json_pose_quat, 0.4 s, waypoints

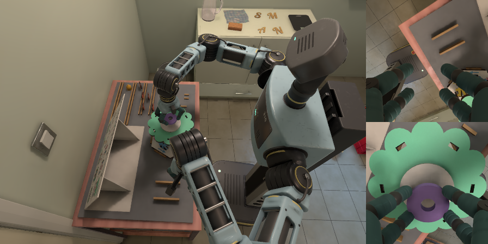R 467 -30 206, 0 0 -100, -81 -58 0, 36, tips 19 -26 130, 19 26 131, -19 29 131, -19 -25 131. L 359 251 307, 0 0 -100, 91 -41 0, 33, tips 19 25 131, 19 -25 131, -19 -25 131, -19 25 131. Base. Camera 342 446 936, 8 -53 -84, -99 -14 0
{"right": {"position": [0.467, -0.030, 0.206], "rotation": [0.001, 0.890, -0.456, -0.001], "gripper": 0.036, "thumb": [0.019, -0.026, 0.130], "index": [0.019, 0.026, 0.131], "middle": [-0.019, 0.029, 0.131], "ring": [-0.019, -0.025, 0.131]}, "left": {"position": [0.359, 0.251, 0.307], "rotation": [0.000, 0.840, 0.543, 0.000], "gripper": 0.033, "thumb": [0.019, 0.025, 0.131], "index": [0.019, -0.025, 0.131], "middle": [-0.019, -0.025, 0.131], "ring": [-0.019, 0.025, 0.131]}, "base": [0.000, 0.000, 0.000]}

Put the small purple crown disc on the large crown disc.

{"right": {"position": [0.468, -0.031, 0.185], "rotation": [0.007, 0.890, -0.456, 0.005], "gripper": 0.021, "thumb": [0.019, -0.018, 0.129], "index": [0.019, 0.014, 0.128], "middle": [-0.019, 0.016, 0.128], "ring": [-0.019, -0.013, 0.127]}, "left": {"position": [0.359, 0.251, 0.306], "rotation": [-0.001, 0.840, 0.543, 0.001], "thumb": [0.019, 0.024, 0.131], "ring": [-0.019, 0.024, 0.130]}}
